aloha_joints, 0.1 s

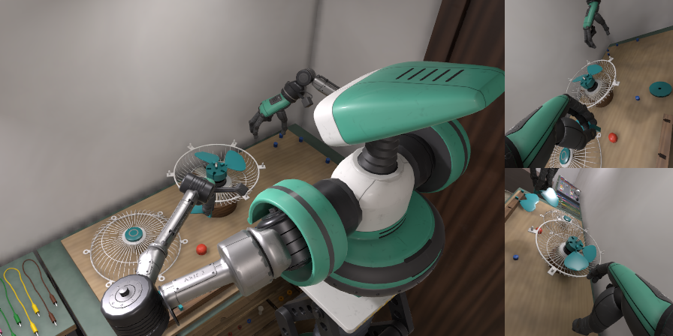R joints 43 42 -32 87 77 -76 -37, 529 -207 233, 0 1 -100, 50 87 1, 78, tips 15 0 124, 23 93 125, 6 93 125, -10 40 65, -22 39 59. L joints 42 75 -56 136 57 -53 26, 369 154 234, 3 -2 -100, -80 61 -4, 0, tips 15 -40 124, 24 -55 126, 6 -52 124, -10 -41 57, -21 -41 51. Torso joints 399. Base. Camera -349 637 1159, 56 -49 -67, -64 -77 4
[0.737, 1.310, -0.979, 2.380, 0.987, -0.920, 0.458, 0.00, 0.015, -0.040, 0.124, 0.024, -0.055, 0.126, 0.006, -0.052, 0.124, -0.010, -0.041, 0.057, -0.021, -0.041, 0.051, 0.745, 0.734, -0.556, 1.523, 1.343, -1.333, -0.652, 0.82, 0.015, 0.000, 0.124, 0.023, 0.093, 0.125, 0.006, 0.093, 0.125, -0.010, 0.040, 0.065, -0.022, 0.039, 0.059, 0.399, 0.000, 0.000, 0.000]

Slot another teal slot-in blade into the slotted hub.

[0.830, 1.110, -0.972, 2.308, 0.896, -1.125, 0.613, 0.00, 0.017, -0.049, 0.121, 0.022, -0.046, 0.122, 0.006, -0.049, 0.123, -0.010, -0.042, 0.056, -0.021, -0.041, 0.051, 0.746, 0.733, -0.555, 1.521, 1.344, -1.332, -0.654, 0.82, 0.015, 0.000, 0.124, 0.023, 0.093, 0.125, 0.006, 0.094, 0.125, -0.010, 0.040, 0.065, -0.022, 0.039, 0.059, 0.399, 0.000, 0.000, 0.000]
